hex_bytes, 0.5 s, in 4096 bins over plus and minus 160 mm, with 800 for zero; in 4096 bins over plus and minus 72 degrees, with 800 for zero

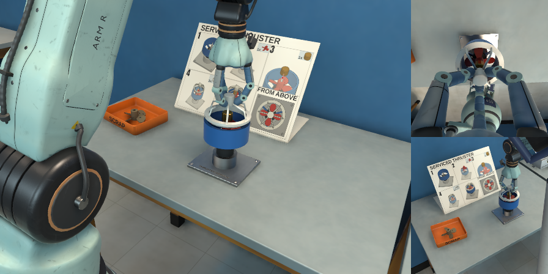R 62 331 745, 1 100 1, 39 0 -92, 19, tips 0 -18 146, 16 10 146, -14 8 145. Base. Camera 521, 1 51 86, 100 -2 0

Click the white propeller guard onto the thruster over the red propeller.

7FD80688F800800800F928008008007F48018017FC80C80E800800800
